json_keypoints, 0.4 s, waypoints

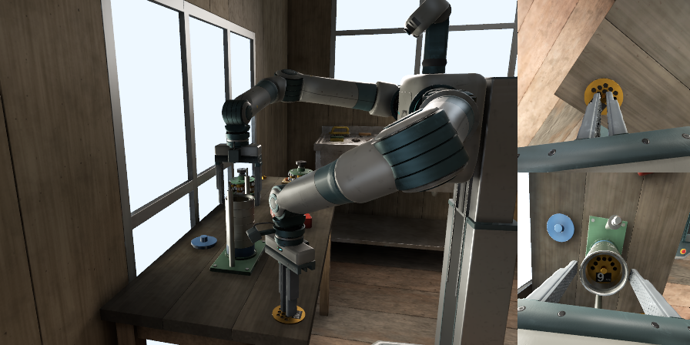R 603 144 984, 0 0 -100, -100 8 0, 100. L 428 422 818, 0 0 -100, 65 -76 0, 11. Base. Camera 353 1205 1323, 17 -96 -23, -98 -17 -1
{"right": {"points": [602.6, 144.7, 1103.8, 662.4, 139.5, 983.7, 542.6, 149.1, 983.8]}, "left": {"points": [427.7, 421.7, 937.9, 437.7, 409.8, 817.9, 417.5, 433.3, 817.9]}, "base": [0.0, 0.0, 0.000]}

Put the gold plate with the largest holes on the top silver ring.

{"right": {"points": [596.4, 144.8, 1141.2, 656.1, 139.9, 1021.1, 536.3, 149.4, 1021.2]}, "left": {"points": [437.8, 400.4, 974.9, 444.5, 392.7, 854.9, 431.4, 407.8, 854.9]}, "base": [-0.1, -0.1, 0.000]}
